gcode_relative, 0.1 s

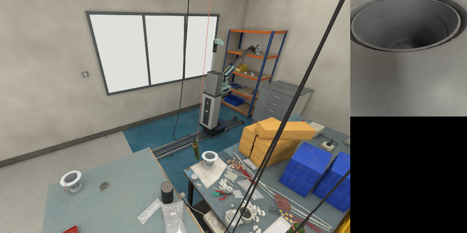R 1188 38 653, 85 -33 -41, -36 -93 0, 84. Base. Camera -2152 -1503 1174, 52 67 -53, 79 -62 0

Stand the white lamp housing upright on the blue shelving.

G91 G1 X0.0 Y0.0 Z-2.5 A0.0 B0.0 C0.0 S64.0
